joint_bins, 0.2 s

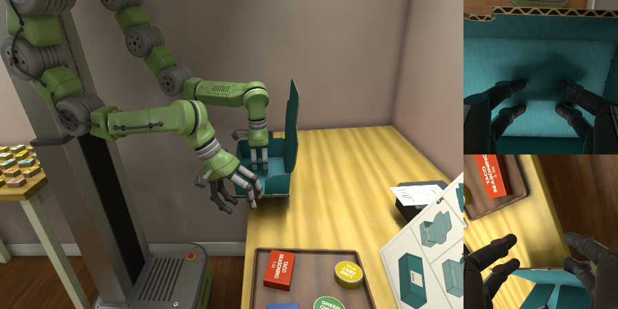R joints 11 -32 49 78 157 82 -15, 486 -274 86, 43 -7 -90, -84 32 -43, 60, tips 18 -38 147, 18 38 147, -18 39 147, -18 -37 146. L joints -21 21 4 62 147 105 79, 518 32 18, 1 0 -100, -3 100 0, 39, tips 18 28 147, 18 -27 147, -18 -28 147, -18 28 147. Torso joints 807. Base. Camera 574 -867 521, -15 88 -44, 99 12 -10

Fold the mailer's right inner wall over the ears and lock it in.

124 125 138 134 128 150 133 122 128 128 128 128 128 128 128 128 128 128 128 128 128 128 128 128 128 128 128 95 128 128 128 128 127 127 128 128 128 128 128 127 128 128 128 128
